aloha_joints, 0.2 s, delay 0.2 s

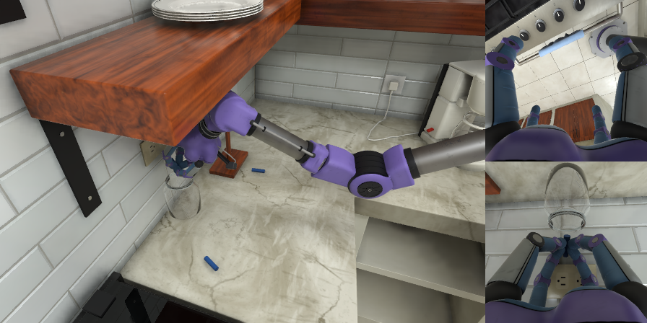R joints 52 13 69 29 -100 2, 854 -454 185, 57 -26 -78, 79 42 45, 7, tips 0 -13 175, 15 5 175, 3 14 175, -12 -5 174. L joints -1 137 118 -70 81 -93, 444 406 299, 0 0 -100, 0 -100 0, 195, tips 0 110 179, 110 0 179, 0 -110 179, -110 0 179. Camera 660 270 726, 1 -80 -60, -100 1 -2
[-0.024, 2.394, 2.055, -1.223, 1.420, -1.630, 1.00, 0.000, 0.110, 0.179, 0.110, 0.000, 0.179, 0.000, -0.110, 0.179, -0.110, 0.000, 0.179, 0.900, 0.235, 1.199, 0.510, -1.753, 0.035, 0.04, 0.000, -0.013, 0.175, 0.015, 0.005, 0.175, 0.003, 0.014, 0.175, -0.012, -0.005, 0.174]

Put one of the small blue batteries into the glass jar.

[-0.024, 2.394, 2.055, -1.223, 1.420, -1.630, 1.00, 0.000, 0.110, 0.179, 0.110, 0.000, 0.179, 0.000, -0.110, 0.179, -0.110, 0.000, 0.179, 0.885, 0.234, 1.200, 0.509, -1.744, 0.036, 0.00, 0.000, 0.006, 0.161, -0.017, 0.000, 0.151, 0.000, -0.017, 0.151, 0.017, 0.000, 0.151]
